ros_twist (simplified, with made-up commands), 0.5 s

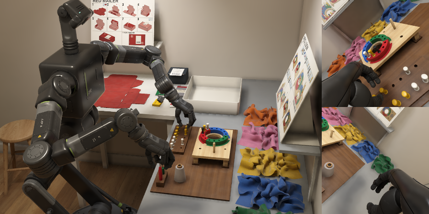R 456 -351 210, 0 0 -100, 98 18 0, 30, tips 15 24 124, 23 69 126, 6 69 125, -10 40 66, -21 39 59. L 450 167 79, 0 0 -100, -99 13 0, 22, tips 15 -28 124, 24 -66 125, 6 -65 125, -10 -40 66, -22 -39 59. Base. Camera 767 -1459 1039, -23 86 -46, 97 23 -5

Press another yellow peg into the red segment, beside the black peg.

right_twist: {linear: {x: 0.001, y: -0.001, z: -0.001}, angular: {x: 0.00, y: 0.00, z: 0.00}}
right_gripper: {position: 0.029}
right_thumb: {thumb_x: 0.000, thumb_y: 0.000, thumb_z: 0.000}
right_index: {index_x: 0.000, index_y: 0.000, index_z: 0.000}
right_middle: {middle_x: 0.000, middle_y: 0.000, middle_z: 0.000}
right_ring: {ring_x: 0.000, ring_y: 0.000, ring_z: 0.000}
right_little: {little_x: 0.000, little_y: 0.000, little_z: 0.000}
left_twist: {linear: {x: 0.001, y: -0.001, z: -0.019}, angular: {x: 0.00, y: 0.00, z: 0.00}}
left_gripper: {position: 0.020}
left_thumb: {thumb_x: 0.000, thumb_y: -0.005, thumb_z: 0.000}
left_index: {index_x: 0.000, index_y: 0.002, index_z: 0.000}
left_middle: {middle_x: 0.000, middle_y: 0.000, middle_z: 0.000}
left_ring: {ring_x: 0.000, ring_y: 0.000, ring_z: 0.000}
left_little: {little_x: 0.000, little_y: 0.000, little_z: 0.000}
cmd_vel: {linear: {x: 0.000, y: 0.000}, angular: {z: 0.000}}
